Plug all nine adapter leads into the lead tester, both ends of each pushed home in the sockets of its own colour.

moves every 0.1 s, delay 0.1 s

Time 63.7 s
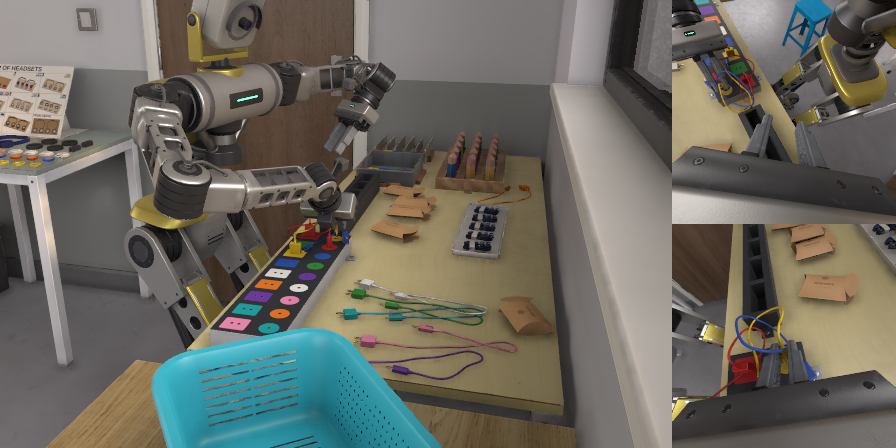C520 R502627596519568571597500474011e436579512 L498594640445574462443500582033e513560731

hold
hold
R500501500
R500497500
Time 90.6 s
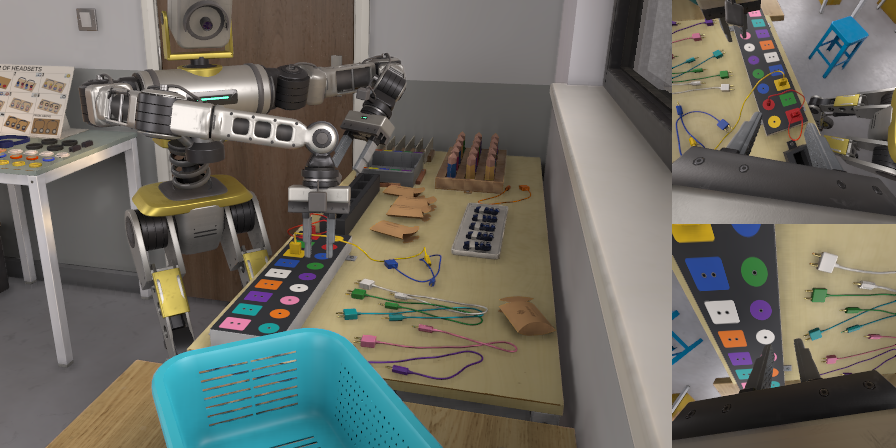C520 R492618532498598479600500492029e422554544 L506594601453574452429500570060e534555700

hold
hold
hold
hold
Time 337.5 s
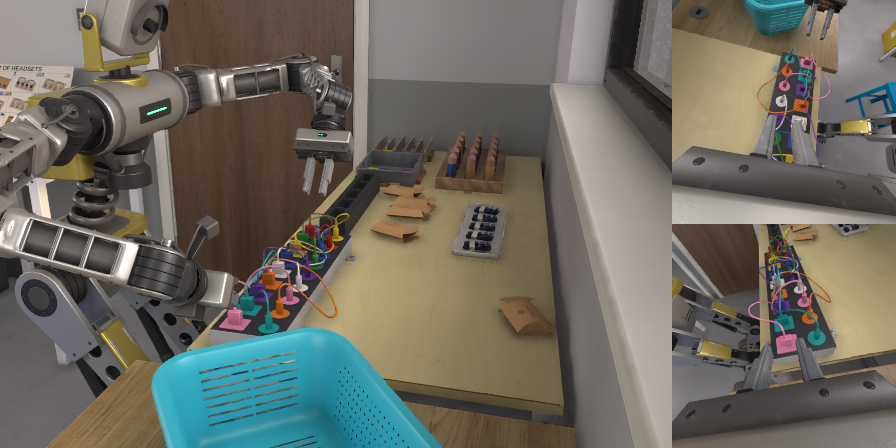C520 R455614482521559578597500474033e374563448 L490594553482574435404500526022e480550658

R494475475488500503500
R496482483492500502500
R497489489495500502500
R499495495497500501500
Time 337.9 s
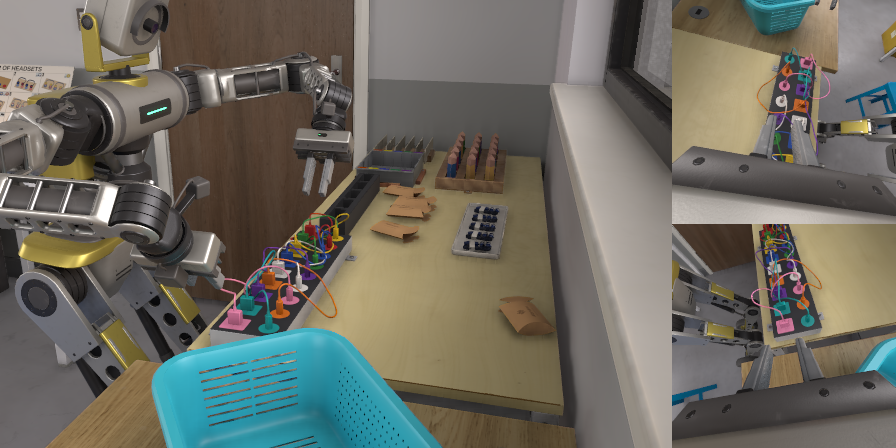C520 R452602471518573566596500474033e371559448 L490594553482574435404500526022e480550658

hold
hold
hold
hold
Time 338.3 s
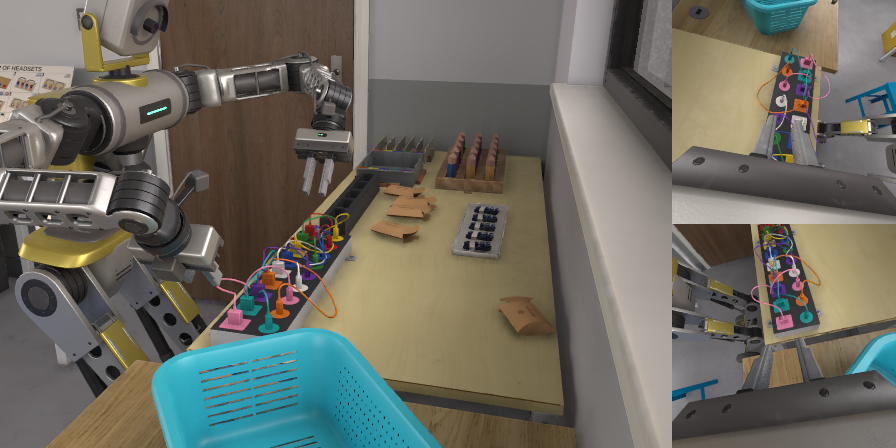C520 R452601470518575564596500474033e371559448 L490594553482574435404500526022e480550658

hold
hold
hold
hold
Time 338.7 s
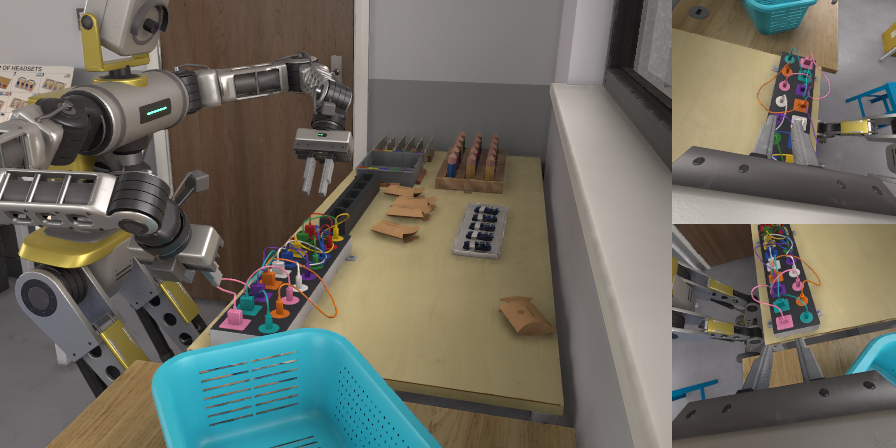C520 R452601470518574564596500474033e371559448 L490594553482574435404500526022e480550658

hold
hold
hold
hold
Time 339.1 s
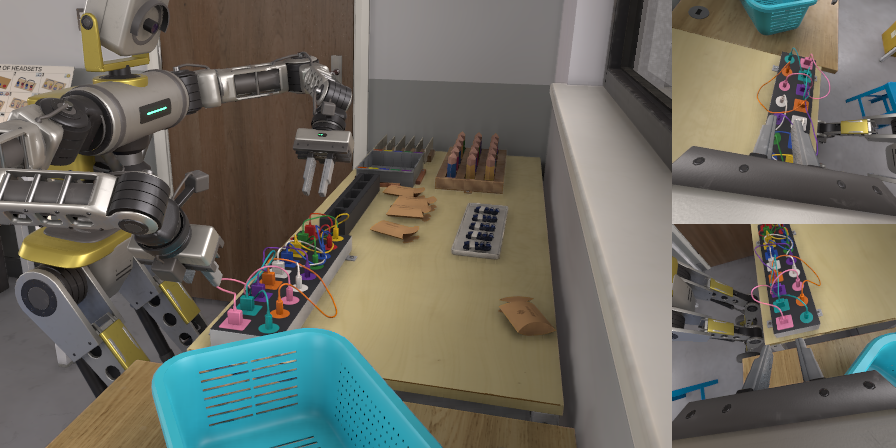C520 R452601470518574564596500474033e371559448 L490594553482574435404500526022e480550658

done
